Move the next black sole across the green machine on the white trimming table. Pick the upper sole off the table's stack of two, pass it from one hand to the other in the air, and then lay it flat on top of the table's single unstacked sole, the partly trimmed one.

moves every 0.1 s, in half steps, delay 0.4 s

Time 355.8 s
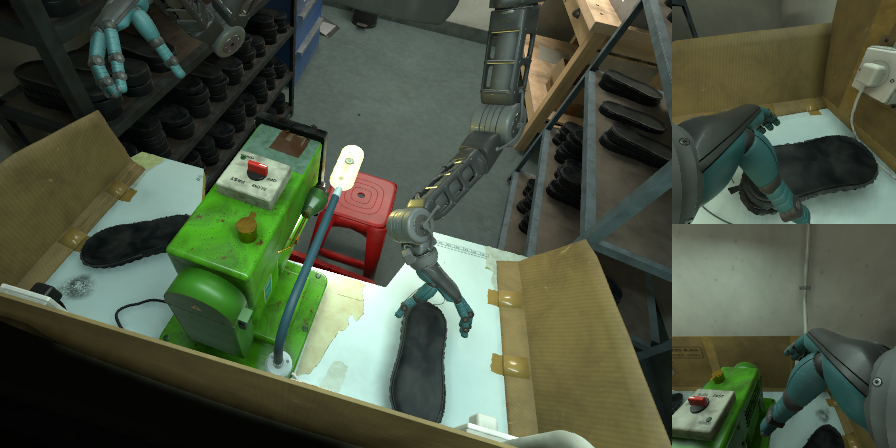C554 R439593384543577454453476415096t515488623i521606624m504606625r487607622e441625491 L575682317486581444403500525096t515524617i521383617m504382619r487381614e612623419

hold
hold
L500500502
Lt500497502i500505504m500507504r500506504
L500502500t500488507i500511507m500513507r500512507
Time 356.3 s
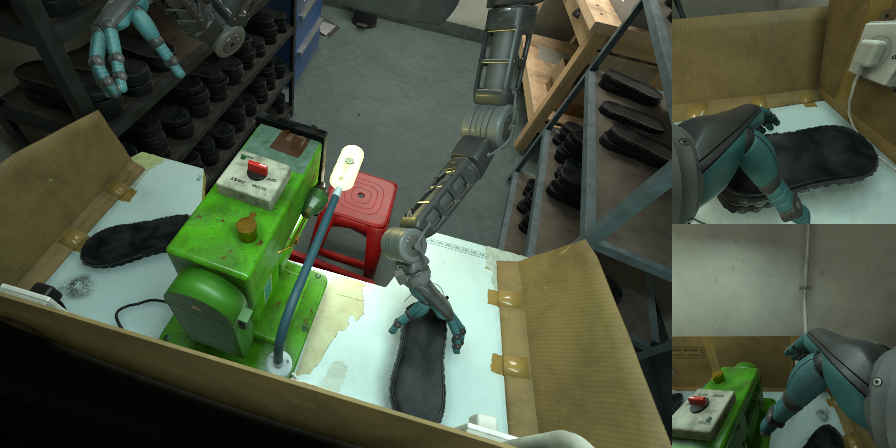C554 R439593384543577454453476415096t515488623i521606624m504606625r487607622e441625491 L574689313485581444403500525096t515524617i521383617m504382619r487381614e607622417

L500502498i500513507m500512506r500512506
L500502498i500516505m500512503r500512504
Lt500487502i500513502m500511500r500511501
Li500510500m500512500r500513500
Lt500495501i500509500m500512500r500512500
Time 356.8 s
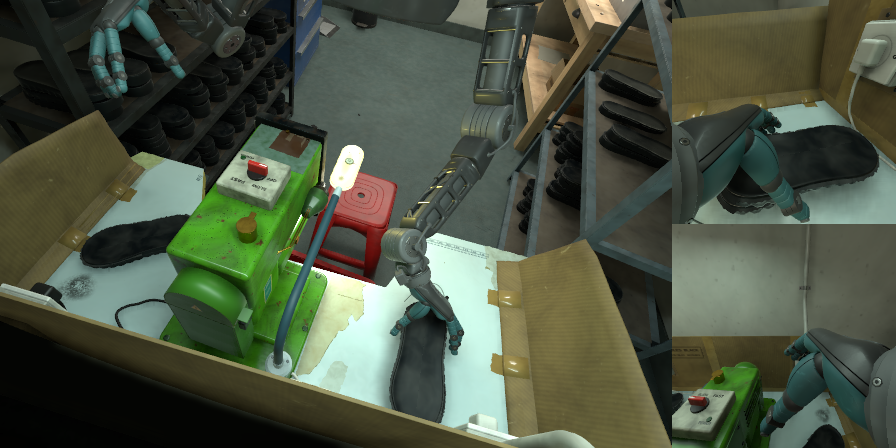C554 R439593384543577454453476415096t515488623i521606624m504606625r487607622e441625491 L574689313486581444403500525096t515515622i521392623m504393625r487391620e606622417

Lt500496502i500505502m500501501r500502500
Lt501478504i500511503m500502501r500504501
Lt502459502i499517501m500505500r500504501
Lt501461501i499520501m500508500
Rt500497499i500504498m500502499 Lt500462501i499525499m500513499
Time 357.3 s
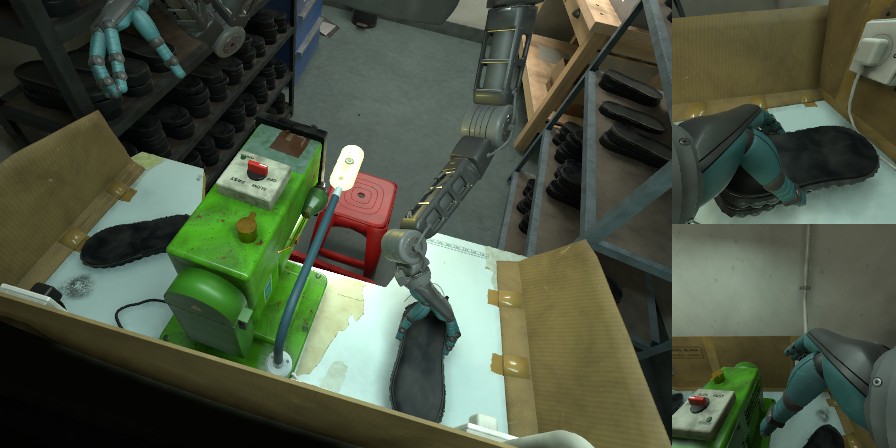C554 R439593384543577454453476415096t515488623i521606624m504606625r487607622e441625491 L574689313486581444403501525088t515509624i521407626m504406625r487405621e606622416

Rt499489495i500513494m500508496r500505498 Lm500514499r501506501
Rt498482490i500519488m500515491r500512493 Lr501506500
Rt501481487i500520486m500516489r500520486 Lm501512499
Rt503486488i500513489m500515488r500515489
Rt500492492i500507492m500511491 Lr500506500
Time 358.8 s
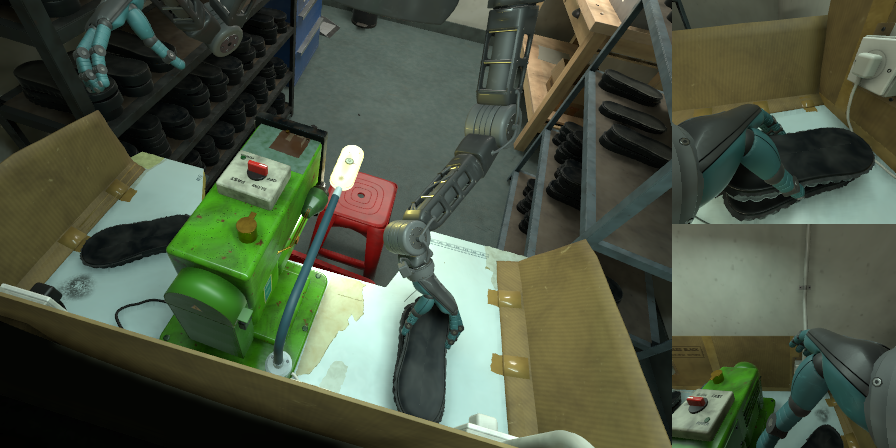C554 R437592383544578455454477414096t515472614i521623613m504624614r487622612e439624490 L574679316485581444404500527077t515500626i521409626m504407625r488406622e613623420

R518492489504494499500t500501501 L498400532500524498500e558480508
R520492489504494499500 L493398522501526498500e549476500
R522492488504494499500t500507504i500493503m500496502 L487398516501528498500e541472492
R524490490504494499500t500499500i500501500m500501500 L482398511501530498500e537470484
R524492490506494499500t500505502i500497501m500498500 L482398509501532498500e532468479
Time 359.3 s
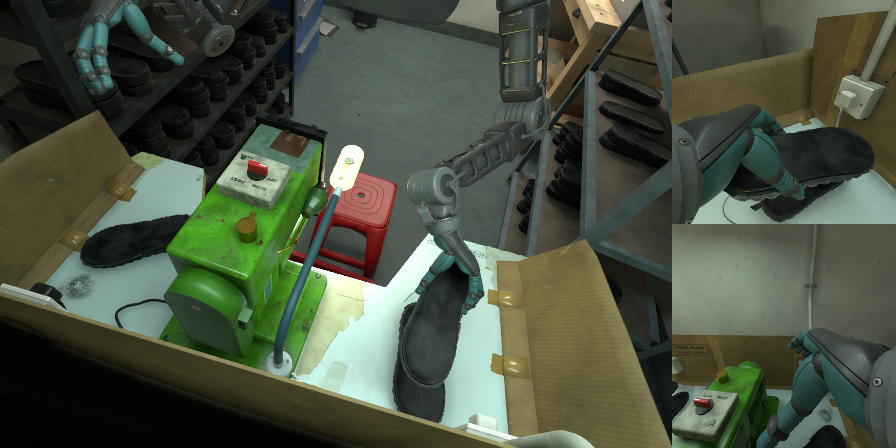C554 R440589381547579461457481412096t515473614i521618617m504619617r487620614e435621484 L576654328476582448410501544077t515500626i521409626m504407625r488406622e632620425

R524492490506494499500t500498499i500504498m500502499 L481398507502532500500e527468477
R524492490506494499500i500502499 L479396505502532500500e522466472
R524494490503496497500 L474400504503534497500e514468467
R524494490503496497500 L469402506501536498500e505468464
R524494490506494499500 L459406510501536498500e494472460
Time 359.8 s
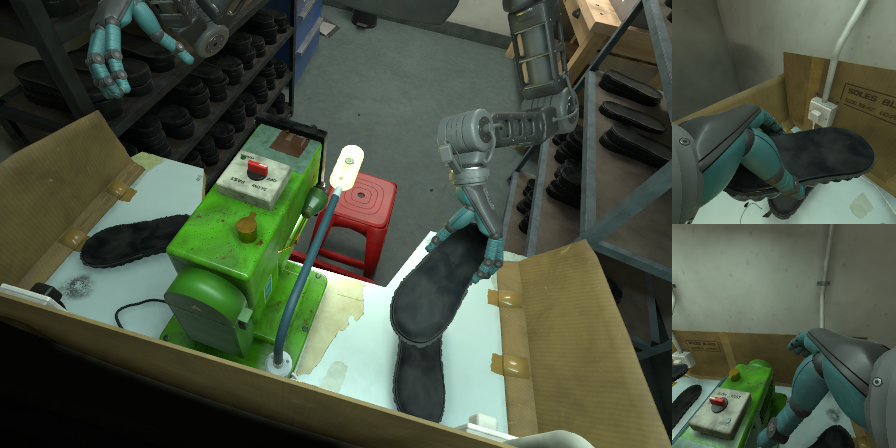C554 R446587378550580467462486408096t515477617i521616618m504617618r487620614e433619478 L571627332465584458427503568077t515500626i521409626m504407625r488406622e642612421

R522492490504494499500 L450412515501534498500e483476457
R520494491504494499500 L437424520501534498500e470480454
R521496493504496499500 L426436525502534500500e461484454
R519494493504496499500 L416448528504534499500
R519496493504496499500 L411460531501534498500
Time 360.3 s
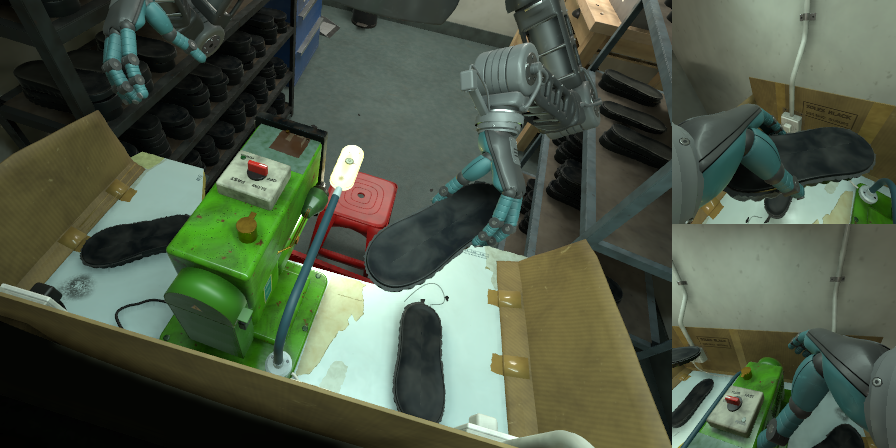C554 R453585375553581473466490406096t515475616i521619617m504619618r487620614e432617472 L561601335456586473452503588077t515500626i521409626m504407625r488406622e641604410

R517496494504496499500 L408476534501532498500
R517496494504496499500 L406488534502532500500t500467500r500506500
R515496494504496499500 L406496534502530500500
R515496494501496498500 L406502534502528500500
R515498494501496498500 L404506537501528498500e444496481
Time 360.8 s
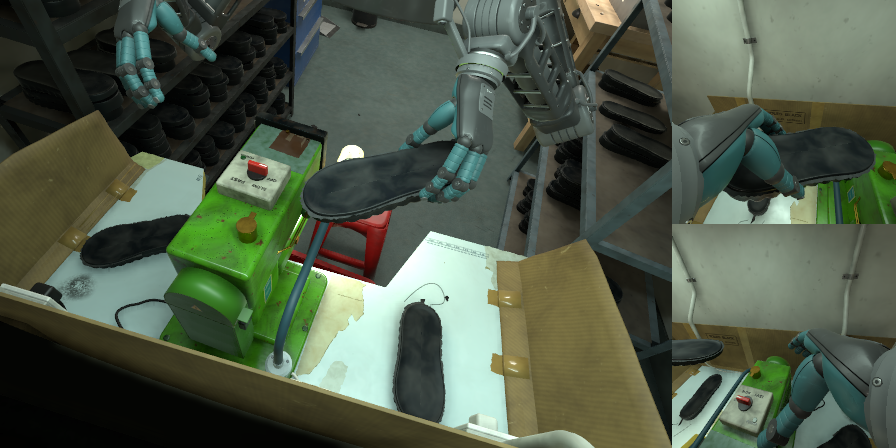C554 R458584374554581478470495405096t515475616i521619617m504619618r487620614e431615467 L538589344453587489482502598077t515500626i521409626m504407625r488406622e627601399

R513498495502496500500 L406508536501526498500e442494484
R511496495502498500500 L411506533502522500500e443498488
R512498497502498500500 L417508531502518500500e444500492
R512498497502498500500 L429506528500514500500e451498494
R509496496502498500500 L440504524500512500500
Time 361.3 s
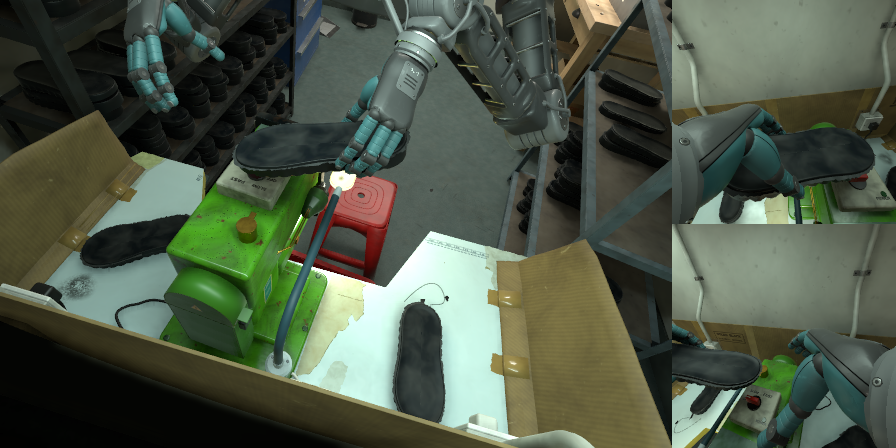C554 R462583372556581482474497404096t515475616i521619617m504619618r487620614e432614464 L513590355454589504509501600077t515500626i521409626m504407625r488406622e611600393

R507498496502498500500 L453504518500508500500
R508498498502498500500 L464502513500506502500
L482502509
R502500500 L495500503
hold
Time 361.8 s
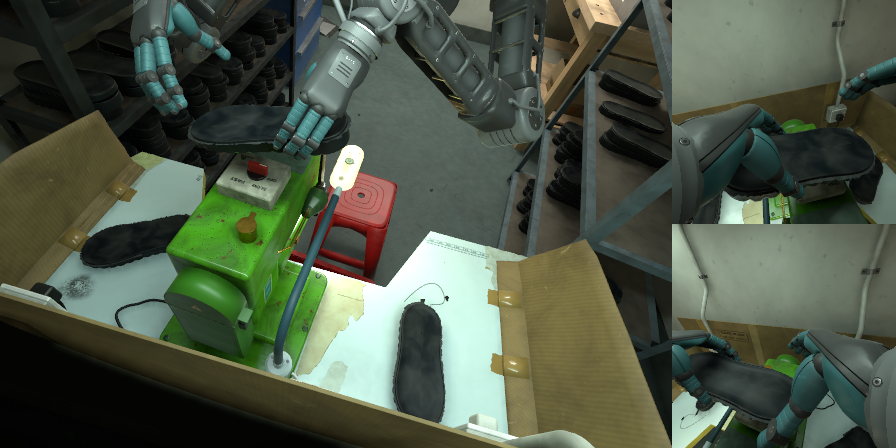C554 R465583371557581485475499403096t515475616i521619617m504619618r487620614e432613461 L494591363456589510522500597077t515500626i521409626m504407625r488406622e598600392

hold
R512514497501500506500
R523530494503502512500
R531540494503502514500
R533540494504502516500
R530536495503502514500
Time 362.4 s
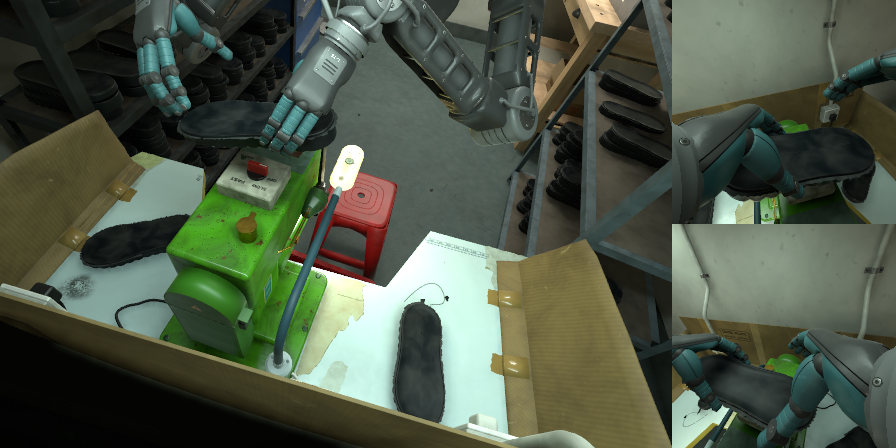C554 R466583371557581486476500403096t515475616i521619617m504619618r487620614e432613460 L492592364455589511524500597077t515500626i521409626m504407625r488406622e596600392

R526532496503502512500 Lt501468500m500510499r500507501
R520526497502500510500
R514518497502500508500
R508508498
R502502500
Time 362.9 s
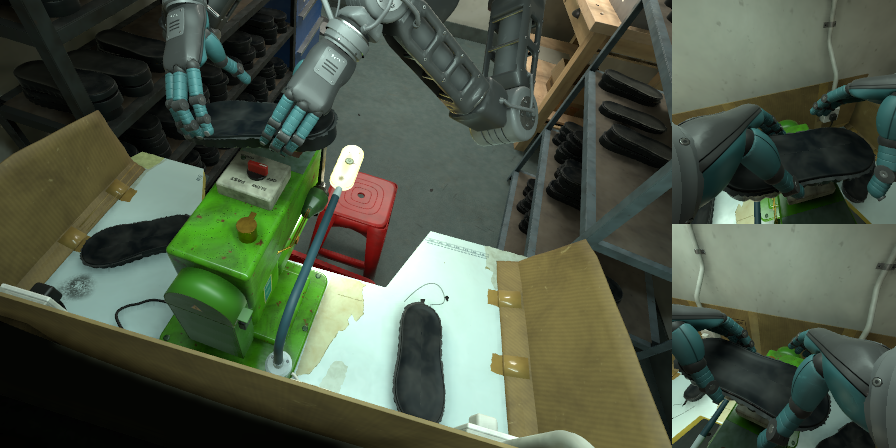C554 R473594369545588488474500403096t515475616i521619617m504619618r487620614e433614461 L492592364455589511524500597077t515500626i521409626m504407625r488406622e596600392

R500500500
hold
Rt500502502i500493505m500494504r500494504
Rt500512507i500487508m500488507r500488508
Ri500486508m500488507r500487507
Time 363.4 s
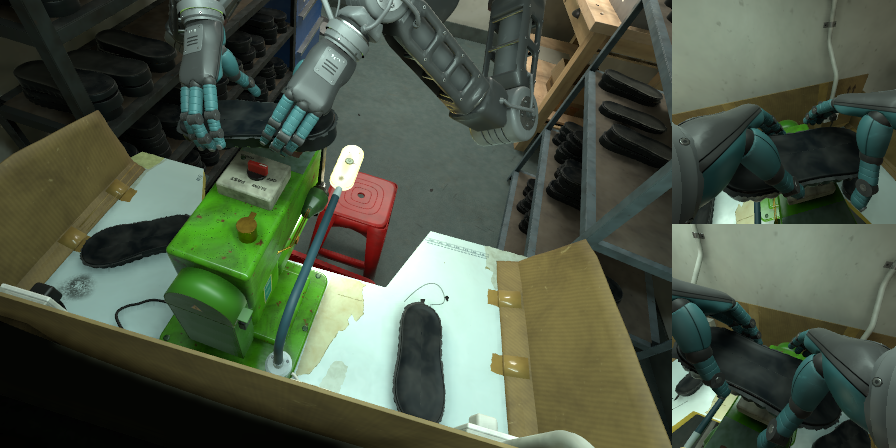C554 R476597369541590489474500403096t515475616i521619617m504619618r487620614e434614460 L492592364455589511524500597077t515500626i521409626m504407625r487407622e596600392

Rt500510505i500484505m500488504r500487504
Rt500515503i500487502m500489501r500487501
Ri500498500m500487500r500488500
Ri500504499m500487500r500498500
Rt500508502i500498501m500498501r500498501
Rt500524503i500487503m500495501r500495501
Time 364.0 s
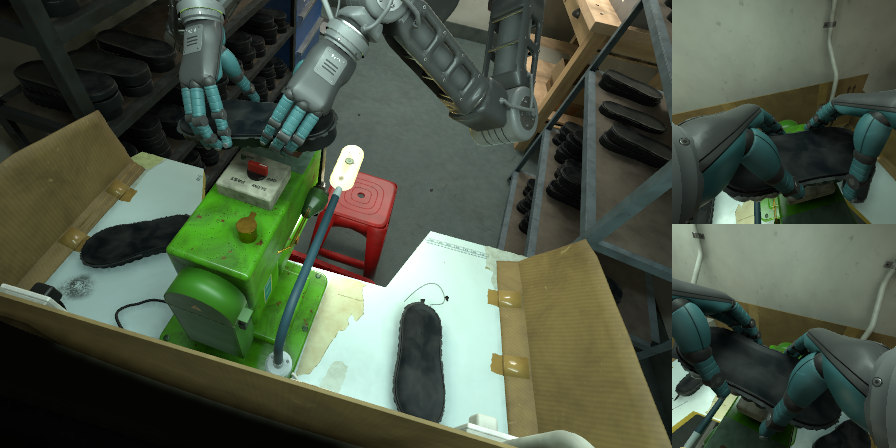C554 R476597369542590489474500404096t515487623i521601626m504604625r488604622e434614460 L492592364455589511524500597077t514501626i521409626m504408625r487407622e596600392

Rt501539501i499478503m500490501r500493501
Rt501542499i499479502m500486500r501492501
Ri499479502r501492501
Rm501486500r501491501
hold
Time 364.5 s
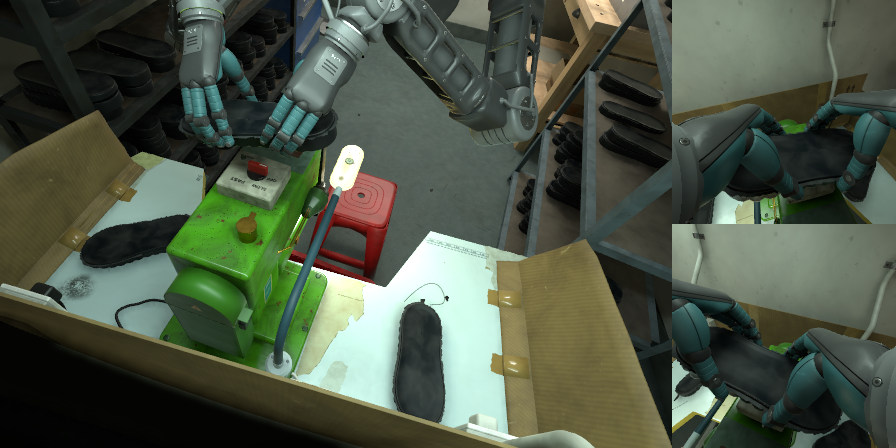C554 R476597369542590489474500403088t515496625i521598626m504599625r487600621e434614460 L492592364455589511524500597077t514501626i521410626m504408625r488407622e596600392

Lt504470500i499519499m500508500
Lt503477501i499514500m500506500r500504500
Lt501492501i500505500m500502500r500501500
Lt500501500i500499500m500499500r500499500
Lt500503500i500497500m500497500r500497500
L500498500t500504500i500495501m500495500r500495500
Lt501515494i500479495m500482497r500480496
Lt503525487i500478492m500480495
Lt498518491i500484493m500483495r500485495
Lt500506497r500494497
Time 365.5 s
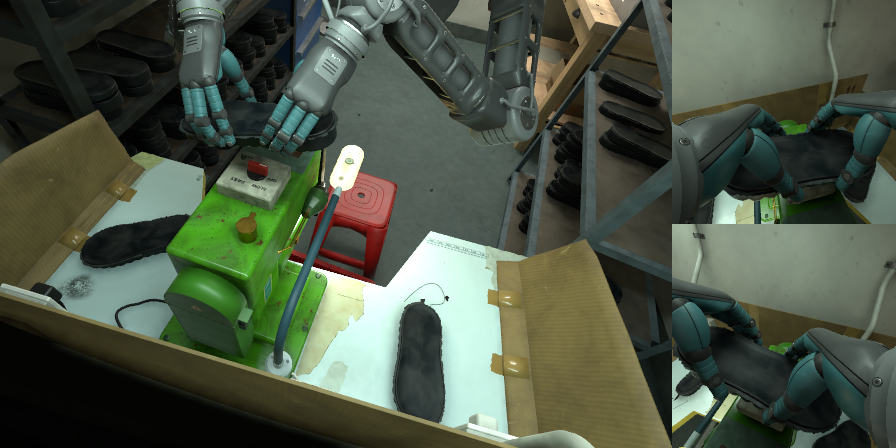C554 R476597369542590489474500403085t516497625i521596627m504598626r487599622e434614460 L492591364455589511524500597083t513504625i521407626m504406626r488405622e596600392

Lt500498502
hold
Lt501498500
hold
L502498500
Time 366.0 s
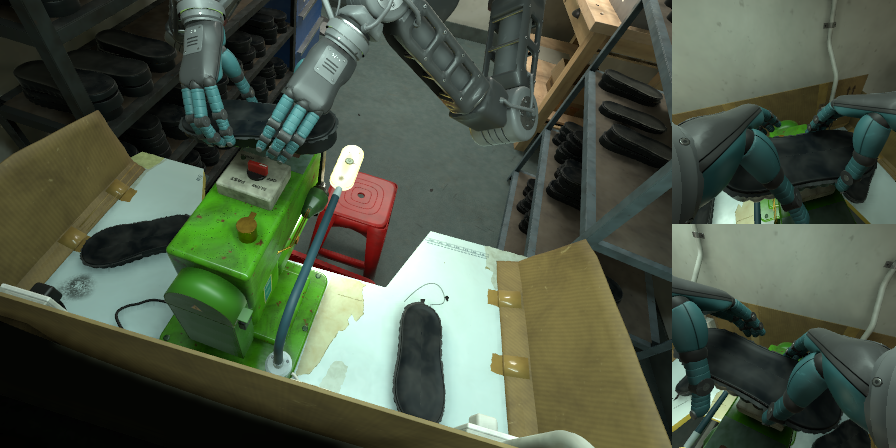C554 R476597369541590489474500403086t516497625i521597627m504598626r487599622e434614460 L492591364455589511524500597096t514523618i521386619m504384620r487384617e596600392

Rt499541498i500481501 L502496500
L503494497
L505490497
L514478497
R496500499500502500500 L525468494
R473498499500510500500 L542462485500494500500
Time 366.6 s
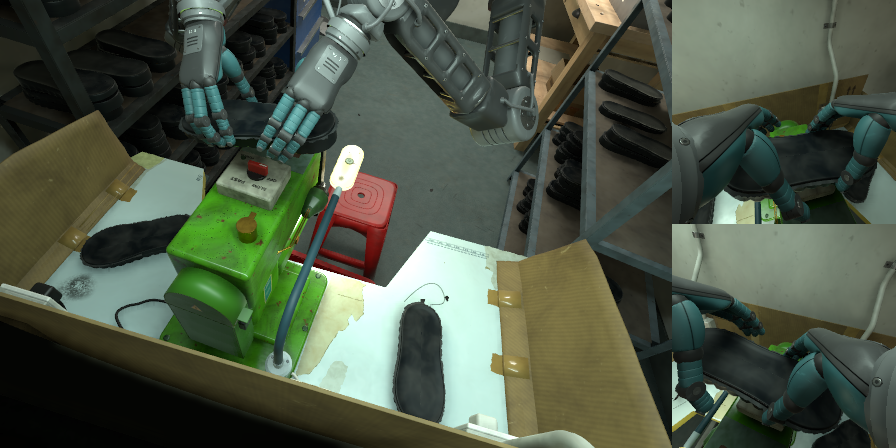C554 R476597369541590489474500403086t516497625i521596626m504598626r487599622e434614460 L492591364455589511524500597096t515521618i521386619m504384620r487384617e596600392

R447496501502520500500 L559464479500486502500
R429496504504528499500 L568476476500476506500
R424498503504532501500 L574488473500470508500
R426498502504536501500 L574496473500468508500e550508510
R430496501504538501500 L569500472500468506500
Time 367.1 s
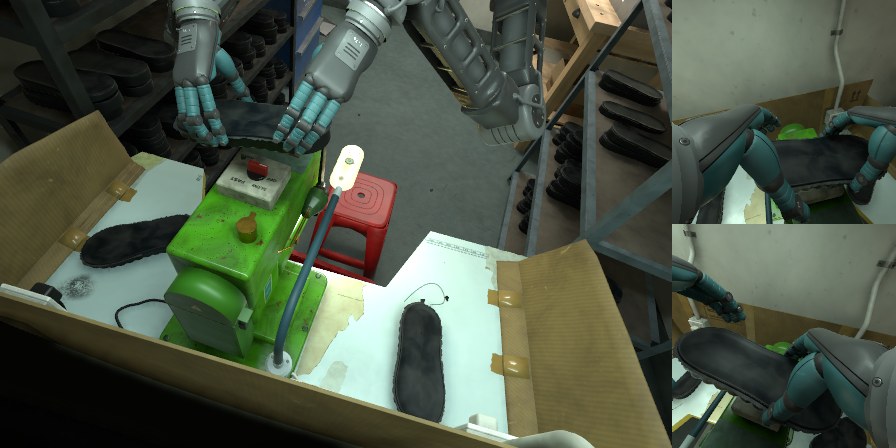C554 R470597369540590486466501406086t516497625i521596626m504598626r487599622e432614462 L502583361454588509519500598096t515521618i521385619m504384620r487384617e600597390

R436498500504538501500t498540498m500487500 L565502473498468507500
R436498502504538501500 L560502476500470506500
R441502503504538501500 L557502479500476506500
R445506502504538501500 L553502480499480504500
R449510501504538501500 L545502482499484502500
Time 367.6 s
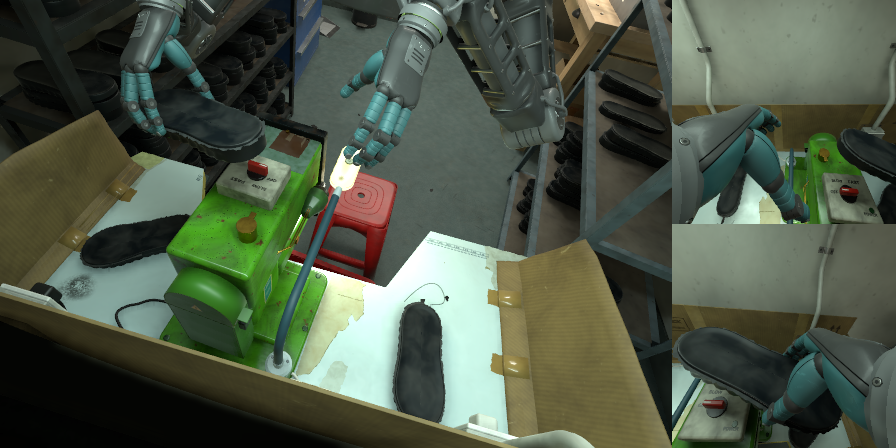C554 R450596369534591477437504422086t516496625i521596626m504598626r487599622e429612465 L520581353447584493489501599096t515521618i521385619m504384620r487384617e613600393

R449512501504538501500 L533502485500490502500
R451516502504536501500 L518500491
R455520503504536501500
R457524503504538501500
R461528502504538501500
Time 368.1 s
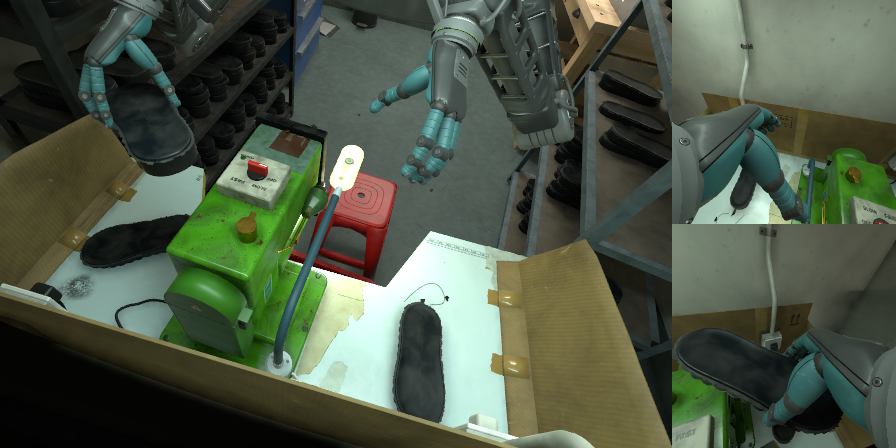C554 R434598370524593471414506450086t515496625i521596626m504598626r487600621e428611464 L533581347445582484472500596096t515521618i521385619m504384620r487384617e620602397

R463532501504538501500
R466534503504538501500
R471538501504538501500
R476540502504536501500
R480542501504536501500
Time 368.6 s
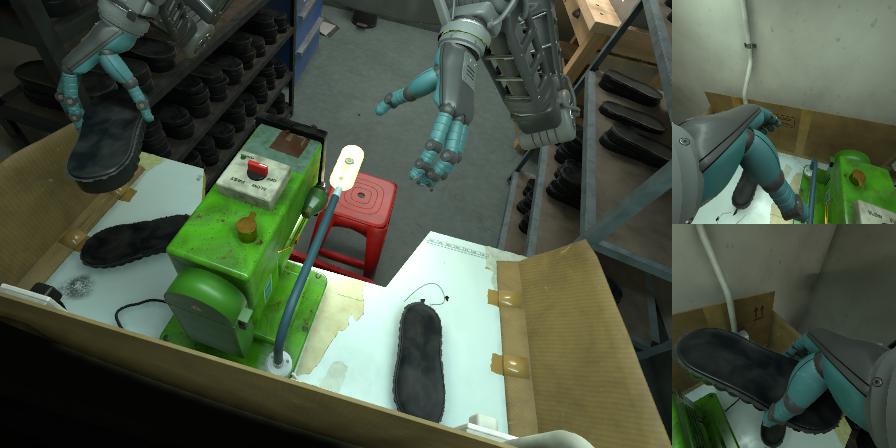C554 R423606371512594468402507484086t515496625i521596626m504598626r487600621e429612463 L534581347445582484472500596096t515521618i521385619m504384620r487384617e621602397

R480542501502536501500e551526481
R486546502502536501500e593544470
R493552504506538500500e595540467
R493554504506538500500e575524471
R490550502505538503500t500541499i499482502r501491501e560512474
